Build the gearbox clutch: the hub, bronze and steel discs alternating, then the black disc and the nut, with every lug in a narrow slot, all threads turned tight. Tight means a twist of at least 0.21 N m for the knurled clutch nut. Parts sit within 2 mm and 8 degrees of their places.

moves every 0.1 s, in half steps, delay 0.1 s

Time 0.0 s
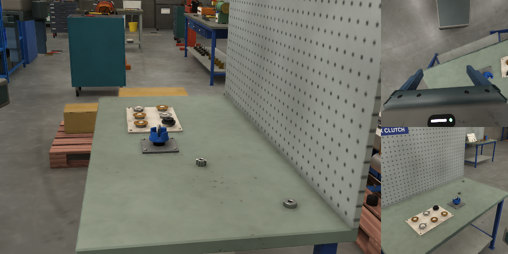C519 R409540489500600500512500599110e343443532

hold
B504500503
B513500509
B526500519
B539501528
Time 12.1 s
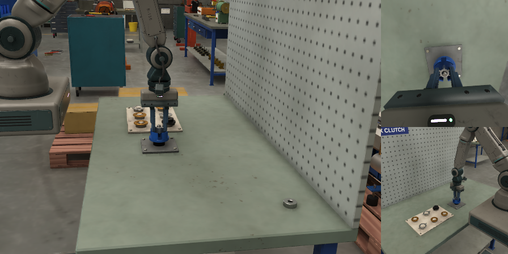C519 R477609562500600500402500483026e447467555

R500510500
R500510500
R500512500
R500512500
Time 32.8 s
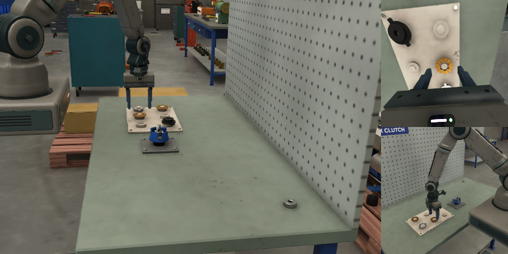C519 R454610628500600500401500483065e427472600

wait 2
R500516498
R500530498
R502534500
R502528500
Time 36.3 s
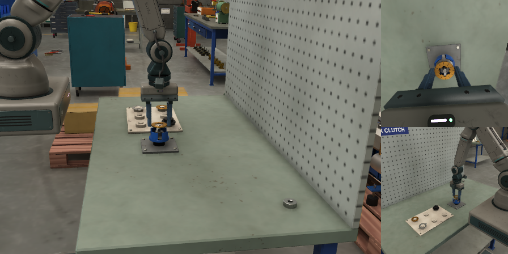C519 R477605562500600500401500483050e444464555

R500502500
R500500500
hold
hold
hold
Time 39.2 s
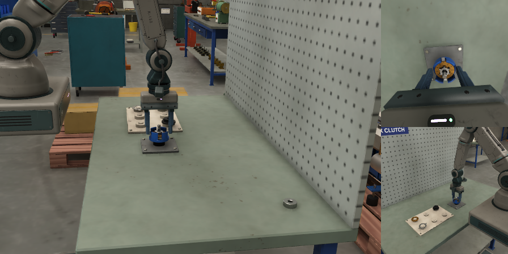C519 R477609562500600500401500483060e448468556

R493450520500498500505
R488460545
R480476569
R473490592500498502500e475494563
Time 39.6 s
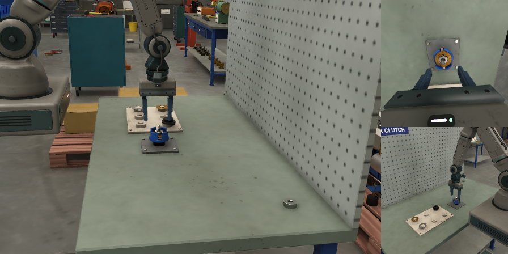C519 R475600569500600500402500482065e441462557

R472496604
R470500610500498500500
R470500610500496500500
R468500608502496500500
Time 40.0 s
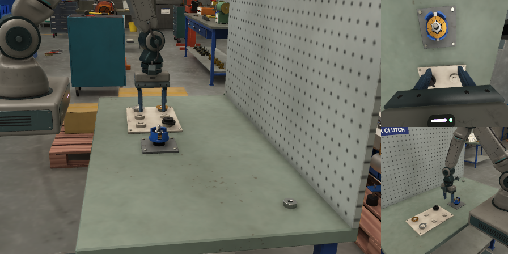C519 R469600590500600500402500481065e436461571

R468500608
R470500608500498500500
R470500610500496500500
R468500608
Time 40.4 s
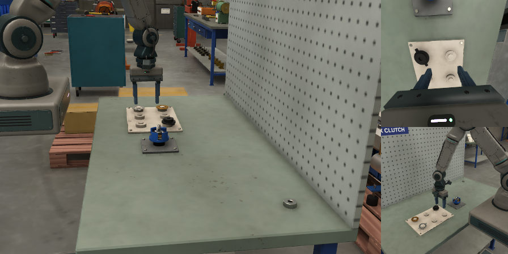C519 R462600612500600500402500479065e430463584

R468502608502498500500
R470506606500498500500e471524562
R472512602500496500500e473530562
R473518590
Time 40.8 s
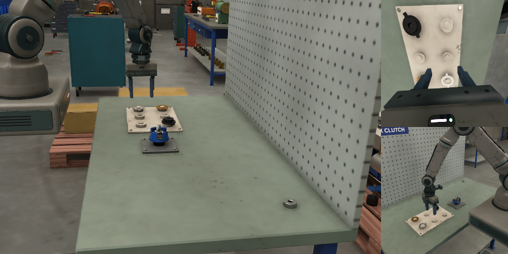C519 R455601635500600500403500477065e424467597

R478524575502498500500
R485530557
R490534541
R493530522
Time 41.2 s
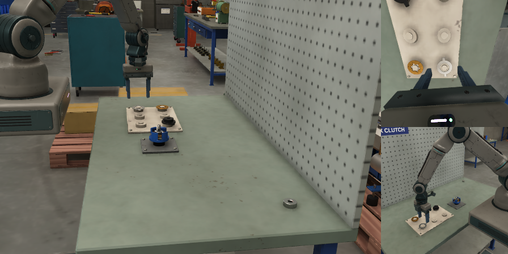C519 R451606649500600500403500475065e421474607

R496522508
R500512502
hold
hold
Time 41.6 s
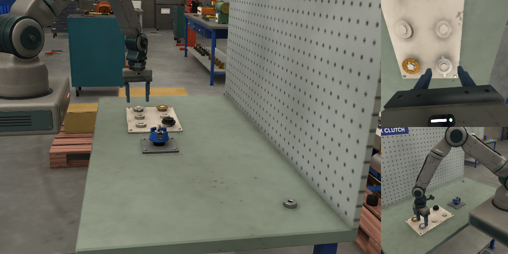C519 R450610651500600500403500475065e422479610

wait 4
R502514500500498500500
R502530500
R502534500
R500526500
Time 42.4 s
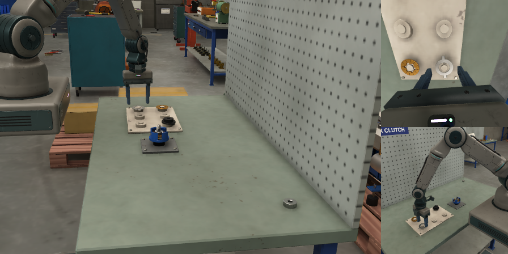C519 R450613651500600500403500475065e423481611

R500512500
hold
R500500500
R500500498500500500460
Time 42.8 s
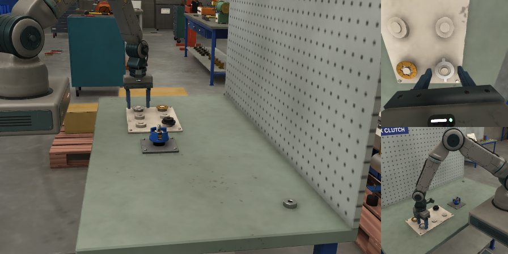C519 R450617651500600500403500475065e424483613

R500500498498500500460
R500500500500500500460
R500500500500500500490
R500492500500500500490
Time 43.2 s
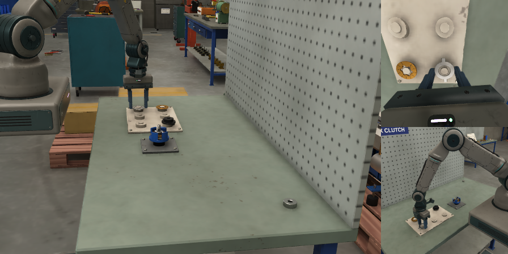C519 R450617651500600500403500475049e424483613

R500474500500500500490
R500454496
R503436488
R507434476
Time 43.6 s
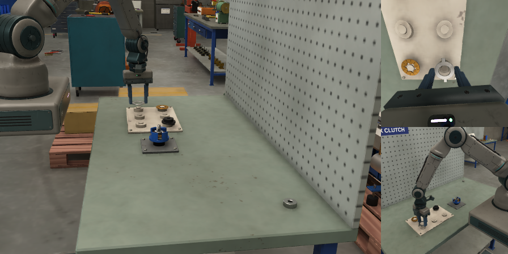C519 R450610651500600500403500475049e423480611

R510444463500502500500
R515464445
R520480429498502500500
R525492414
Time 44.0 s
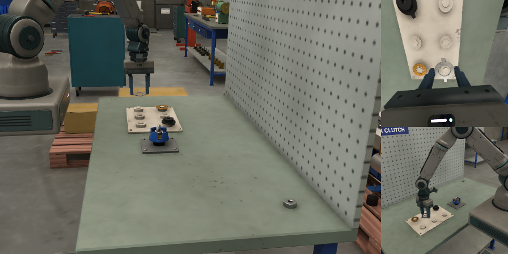C519 R453600642500600500403500475049e422470602

R529498400500502500500e520478455
R532500390500504500500
R532500388
R532500388500504500500
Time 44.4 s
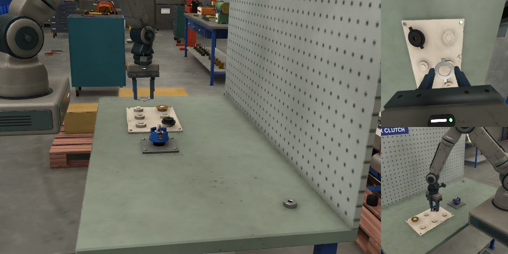C519 R460600621500600500403500477049e426465593

R530500388
R532500388498504500500
R532500388
R532500388500504500500
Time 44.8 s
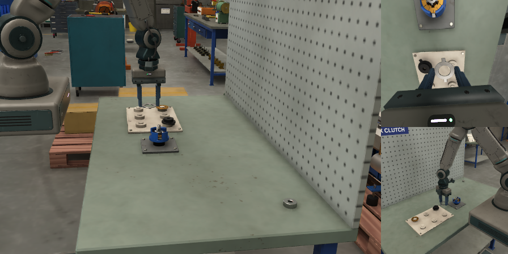C519 R467600598500600500402500480049e432462579

R532498388500504500500
R530498390
R530500394498502500500
R527508408
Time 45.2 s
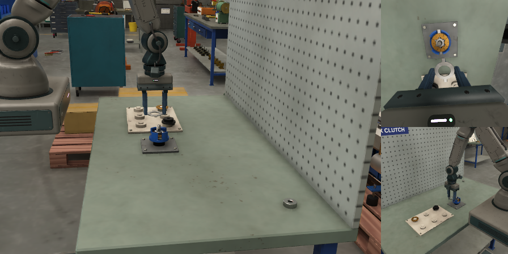C519 R473599575500600500402500482049e438461564

R520520429500502500500
R512528457
R505528482
R500520498
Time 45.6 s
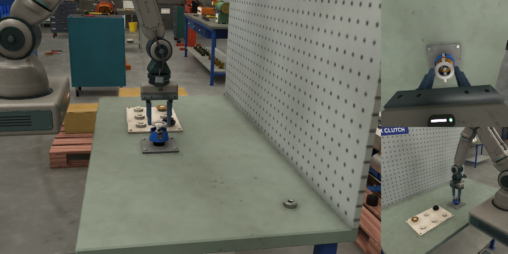C519 R477604562500600500401500483049e443463555

hold
hold
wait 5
R500502498
R502506496
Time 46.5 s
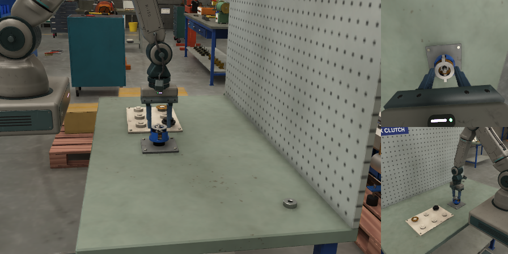C519 R477606563500600500401500483049e445465555

R502510498
R500510500
R498510500
R500510500
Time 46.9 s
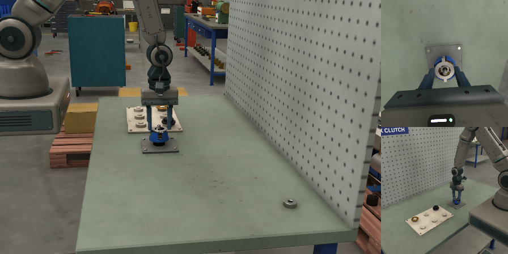C519 R477607562500600500401500483049e446466555

R500510500
R500510500
R500510500
R500510500
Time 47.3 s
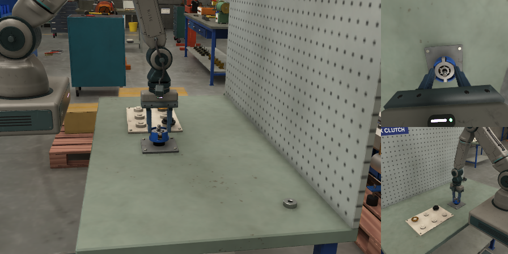C519 R477609562500600500401500483049e448468555

R500508500
hold
hold
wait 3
R500502498500500500511
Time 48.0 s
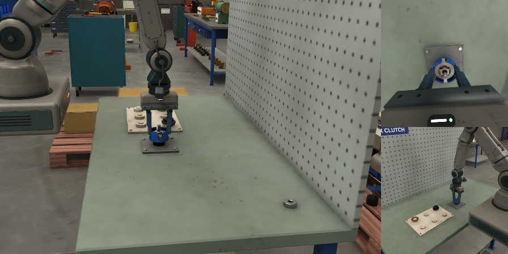C519 R477611562500600500401500483049e449469556

R500500498
hold
R500496500
R500482502
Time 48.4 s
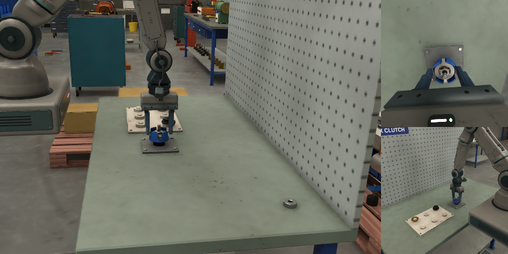C519 R477611562500600500401500483060e449469555

R500468502
R499458510e468470508
R499456524500498500504
R499464552500496500500
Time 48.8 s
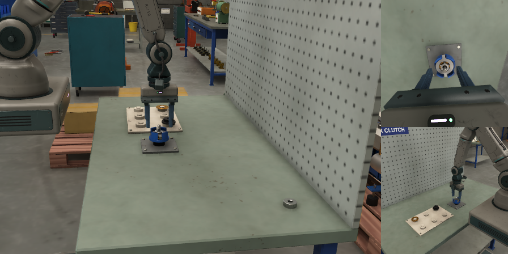C519 R477603564500600500402500482064e443463557

R498478576500494500500
R497490596500492500500
R498498606500490500500
R498500610500490500500
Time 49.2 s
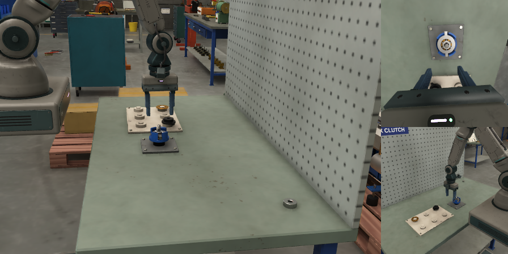C519 R477600580500600500402500478064e440462564

R498500610500490500500
R498500610500490500500
R498500610500490500500
R498500610502490500500e489522561
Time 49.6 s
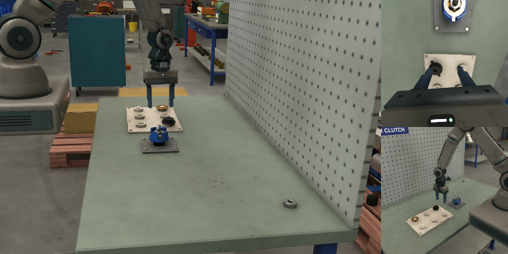C519 R476600603500600499404500471064e438465577

R498500610502490500500
R496500610500490500500
R498502610500488500500
R498506608500488500500
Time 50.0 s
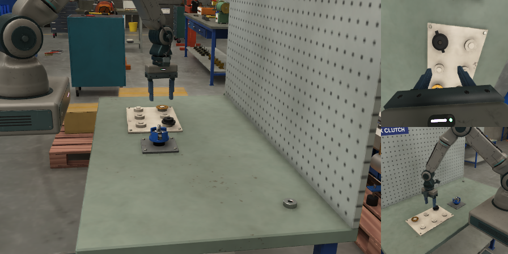C519 R475600626500600499407500464064e435470589

R498510604500490500500
R497518594502492500500
R498524582502492500500
R499530562
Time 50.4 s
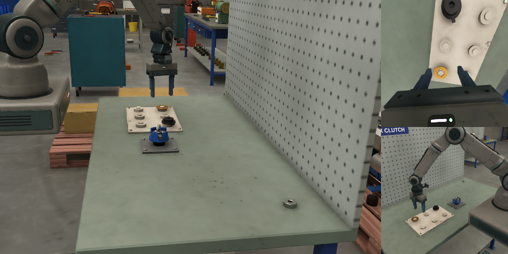C519 R474603647500600500410500457064e435479600

R498534544
R499530524500498498500
R501522510
R500512504
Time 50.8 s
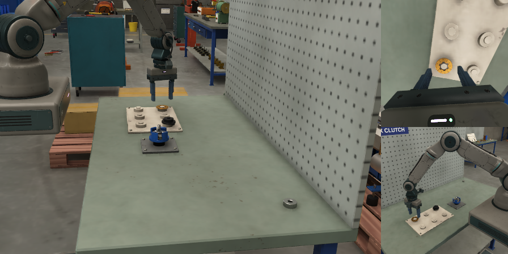C519 R474609655500600499411500455064e436487607

hold
hold
hold
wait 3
R500514498
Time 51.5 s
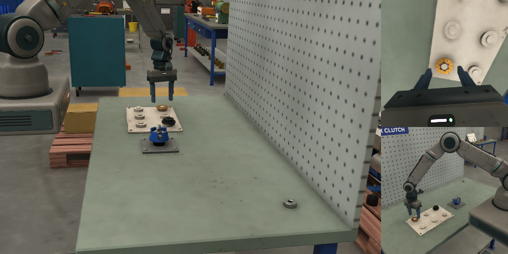C519 R474610655500600500411500455064e436488608

R502530498502500502500
R502534498
R502526500
R500514500
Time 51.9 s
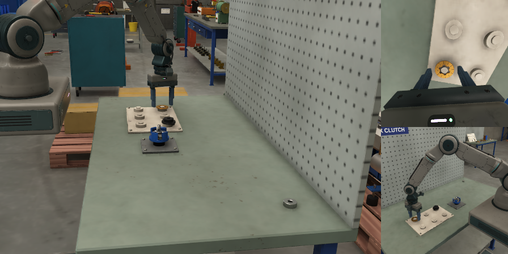C519 R474616655499600500411500455064e438491608

R500504500
hold
R500498500500500500460
R500500500500500500460
R500500500500500500460
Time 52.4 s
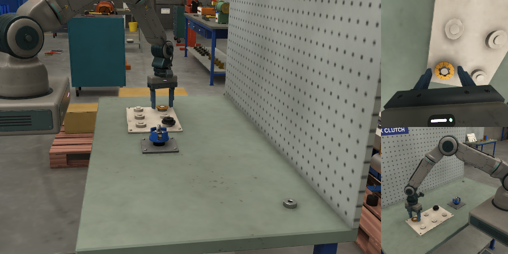C519 R474617655500600501411500455058e438492609

R500500498500500500490
R500498500500500500490
R500484500500500500490
R500464498
R499442490500502500500
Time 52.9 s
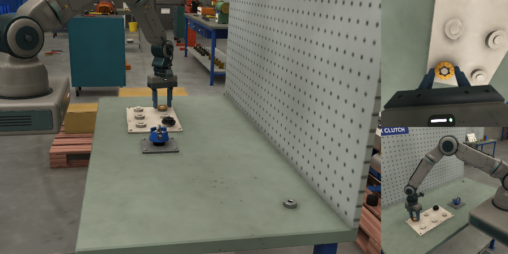C519 R474616655500600500411500455050e438492608

R501432482e479450481
R502438470500504500500e481450475
R499454454498506500500
R500474432498508500500
